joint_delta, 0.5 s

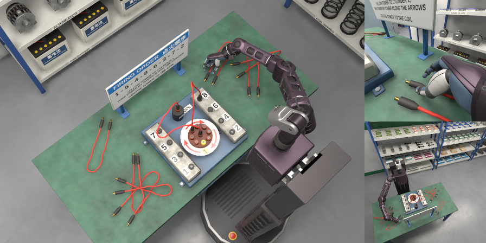R joints 56 40 -63 51 121 -55 -24, 582 -181 33, -25 60 -76, 92 39 0, 15, tips 13 20 105, 13 58 106, 6 37 62, -9 34 55, -18 33 50. Torso joints 653. Base. Camera -44 571 1744, 28 -25 -93, -66 -75 1

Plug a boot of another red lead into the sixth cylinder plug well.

R480481501482509512474497t500502499i500497499m500500499r500500500l500500500
